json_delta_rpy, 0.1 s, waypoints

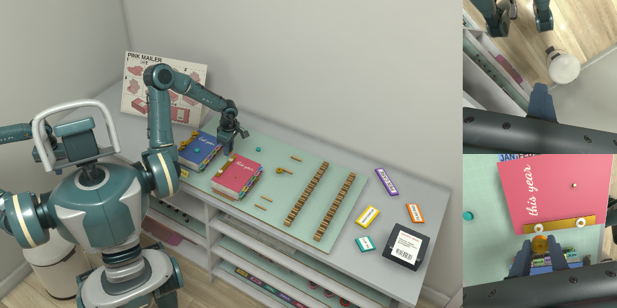R 169 -534 122, 0 0 -100, -57 82 0, 27. L 331 100 155, 0 0 -100, 34 94 0, 0. Base. Camera -882 12 1233, 64 -34 -69, -46 -89 1

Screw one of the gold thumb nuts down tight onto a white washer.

{"right": {"position": {"x": -0.4, "y": -1.1, "z": -1.2}, "rotation": {"roll": 0.0, "pitch": 0.0, "yaw": -0.1}, "grip": 0.00}, "left": {"position": {"x": 0.7, "y": 0.4, "z": 0.3}}, "base": {"forward": -0.2, "left": -0.2, "turn_left": 0.0}}
